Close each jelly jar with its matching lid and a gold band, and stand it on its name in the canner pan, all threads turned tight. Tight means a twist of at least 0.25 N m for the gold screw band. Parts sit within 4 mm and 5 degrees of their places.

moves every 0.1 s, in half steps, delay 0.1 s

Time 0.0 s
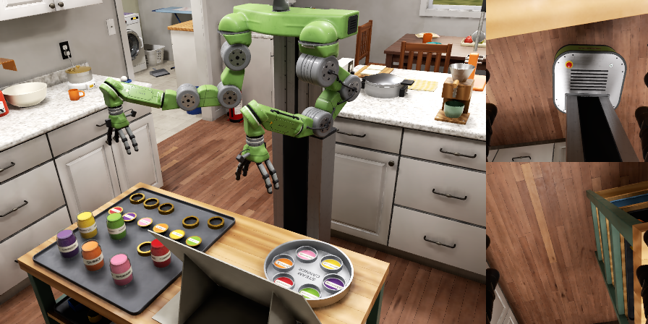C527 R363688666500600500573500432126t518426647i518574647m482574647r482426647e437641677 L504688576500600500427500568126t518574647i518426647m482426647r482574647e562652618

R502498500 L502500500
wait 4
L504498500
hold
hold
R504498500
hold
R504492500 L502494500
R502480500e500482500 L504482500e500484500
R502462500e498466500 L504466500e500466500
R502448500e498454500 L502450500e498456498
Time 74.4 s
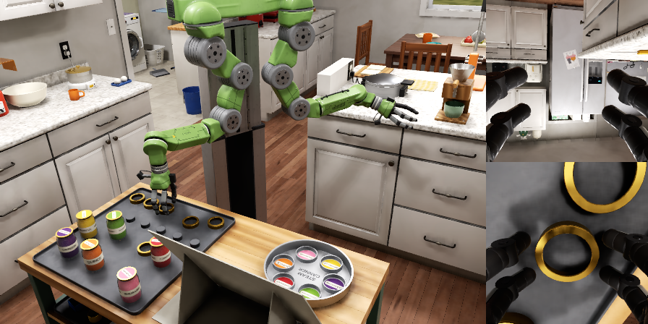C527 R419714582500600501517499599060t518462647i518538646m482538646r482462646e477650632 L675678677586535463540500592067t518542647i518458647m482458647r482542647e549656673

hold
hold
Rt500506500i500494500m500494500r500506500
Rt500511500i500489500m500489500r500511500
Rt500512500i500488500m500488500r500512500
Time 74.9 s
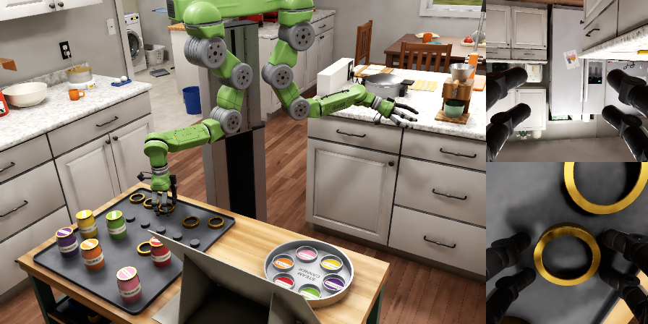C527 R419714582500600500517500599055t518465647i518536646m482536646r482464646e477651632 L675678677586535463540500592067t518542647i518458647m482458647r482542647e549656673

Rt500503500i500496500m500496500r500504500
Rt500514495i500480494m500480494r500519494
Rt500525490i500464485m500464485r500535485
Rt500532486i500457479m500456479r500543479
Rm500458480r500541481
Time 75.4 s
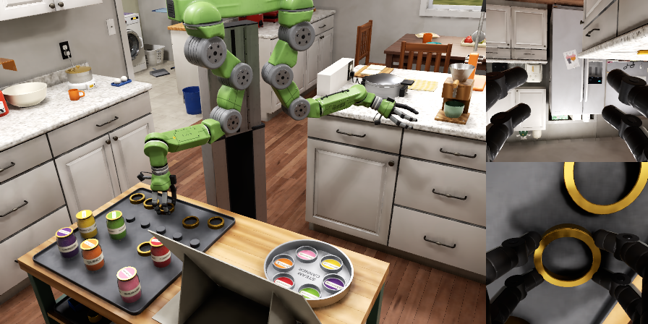C527 R419714582500600500517500599040t519472646i518529646m482529646r482472645e477651632 L675678677586535463540500592067t518542647i518458647m482458647r482542647e549656673

R498488500500498500500t499529488
R498464500500496500500
R496434494500490500500
R491408486500482500500
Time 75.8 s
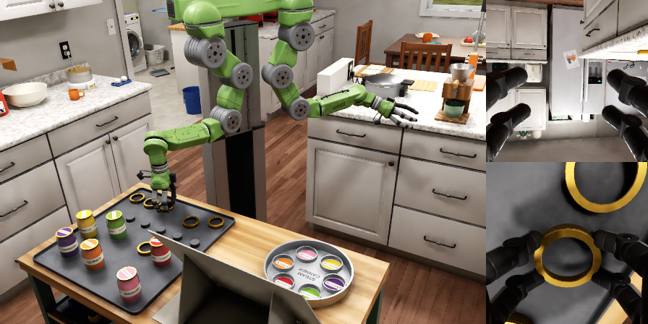C527 R419711582500600500516500599040t519473645i518529646m482528646r482473645e477650632 L675678677586535463540500592067t518542647i518458647m482458647r482542647e549656673

R481400469500474500500
R468406448500472500500
R459426430500472498500
R448448416500474498500
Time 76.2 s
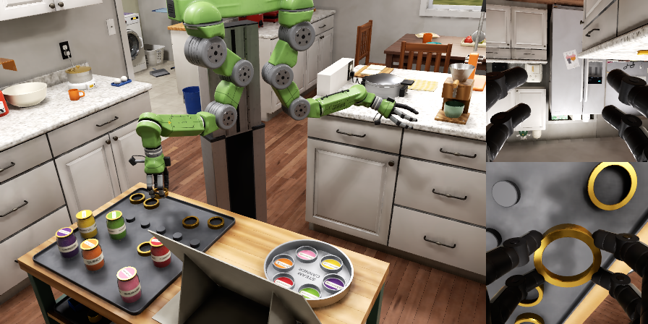C527 R415691574499600500498500600040t519473645i518529646m482528646r482473645e468643624 L675678677586535463540500592067t518542647i518458647m482458647r482542647e549656673

R444470405500472500500
R440484401500472500500
R441494399500472500500
R440498401498474500500
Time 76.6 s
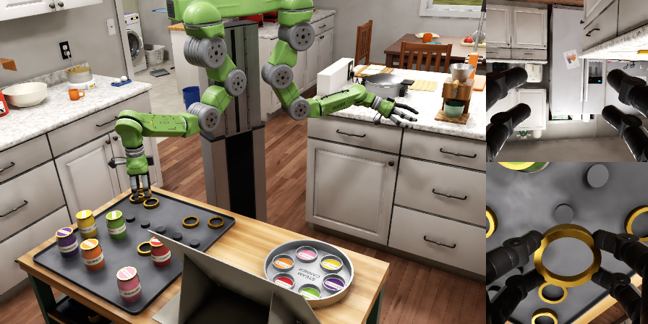C527 R405685558500600501480499598040t519473645i518529646m482528646r482473645e456640612 L675678677586534463540500592067t518542647i518458647m482458647r482542647e549656673

R442500401498474502500
R440498401496474502500
R440500401496472502500
R440500401496472502500
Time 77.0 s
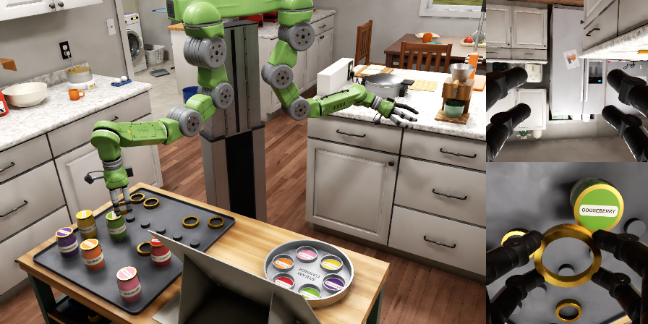C527 R391685535501600501460499592040t519473645i518529646m482528646r482473645e438634590 L675678676586534462540500592067t518542647i518458647m482458647r482542647e549656673

R442500403498474502500
R440500403496474502500
R450506416496476502500
R463512436496482502500
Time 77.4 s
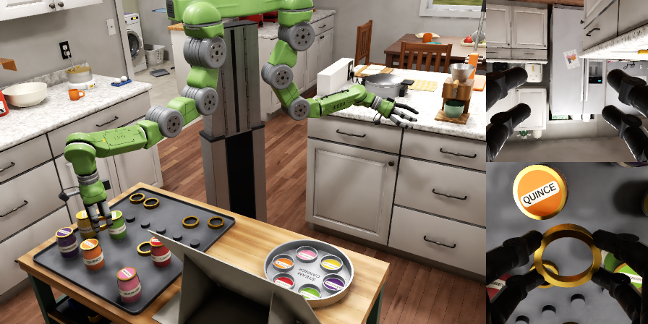C527 R379685515501600502443499582040t519473645i518529646m482528646r482473645e426624572 L675678676586534462540500592067t518542647i518458647m482458647r482542647e549656673

R478514463496490502500
R489508485
hold
hold
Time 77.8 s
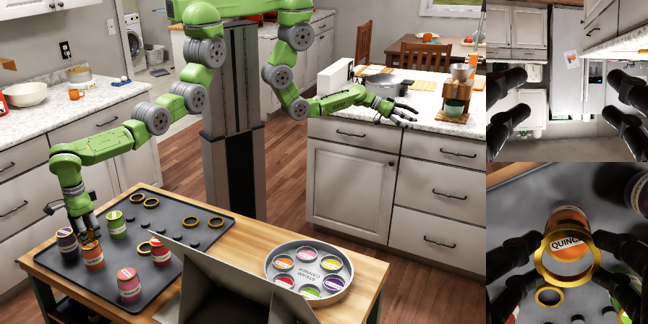C527 R375688508501600501438500579040t519473645i518529646m482528646r482473645e422621568 L675678676586534463540500592067t518542647i518458647m482458647r482542647e549656673

R500498504498500502500
hold
R500500502
R502506502
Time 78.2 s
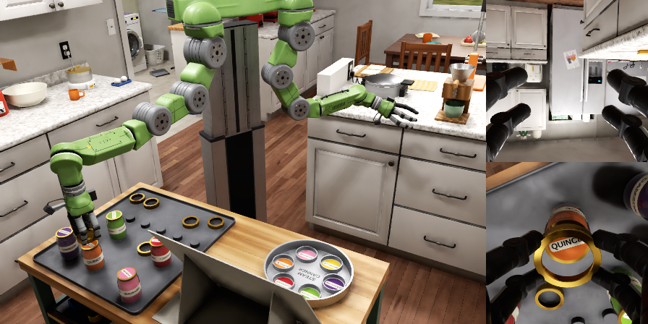C527 R375687508500600500438500579040t519473645i518529646m482528646r482473645e423622568 L675678676586535463540500592067t518542647i518458647m482458647r482542647e549656673

R500514502
R500520504i501458480m501458480r501540481
R500518504
R500516502
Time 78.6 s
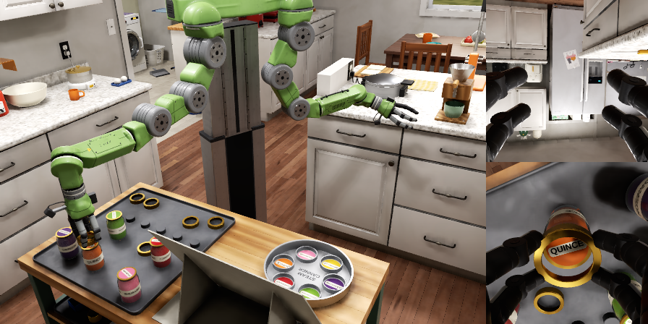C527 R375691508500600500438500579040t519473645i518529646m482528646r482473645e423623568 L675678676586535463540500592067t518542647i518458647m482458647r482542647e549656673

R500510502i501458480m501458480r501540481
R502506504i501458480m501458480r501540481
Ri501458480m501458480r501540481
R504504504i501458480m501458480r501540481
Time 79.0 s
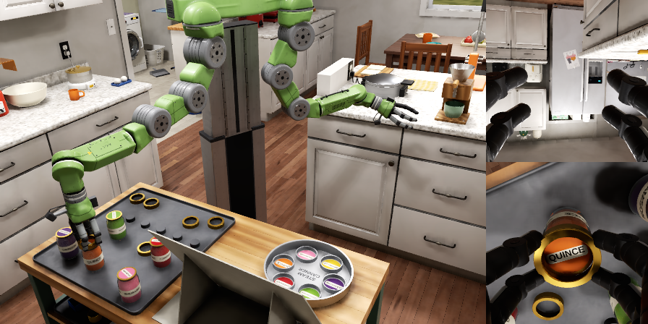C527 R375693508500600500438500579040t519473645i518528646m482528646r482473645e423623568 L675678676586534463540500592067t518542647i518458647m482458647r482542647e549656673

R502508504i501458480m501458480r501540481
R502510504i501458480m501458480r501540481
Ri501458480m501458480r502540482
Ri502458480m502458480r502540482
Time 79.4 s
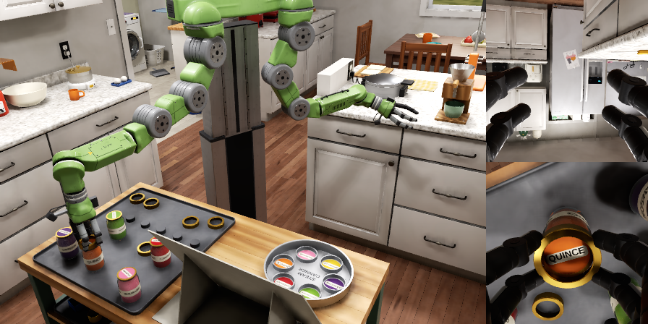C527 R375693508500600500438500579040t519473645i518529646m482528645r482473645e423623568 L675678676586535463540500592067t518542647i518458647m482458647r482542647e549656673

Ri502458480m502458480r502540482
Ri502458480m502458480r502540482
R502500502i502458480m502458480r502540482
R502488502i502458480m502458480r502540482
R500476502i502458480m502458480r502540482
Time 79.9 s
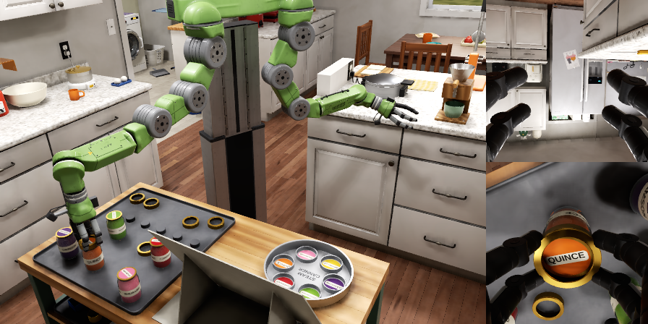C527 R375693508500600500438500579040t519473645i518529646m482528645r482473645e423624568 L675678676586535463540500592067t518542647i518458647m482458647r482542647e549656673

R500466502i502458480m502458480r502540482
R502470504i502458480m502458480r502540482
R502484504i502458480m502458480r502540482
Ri502458480m502458480r502540482
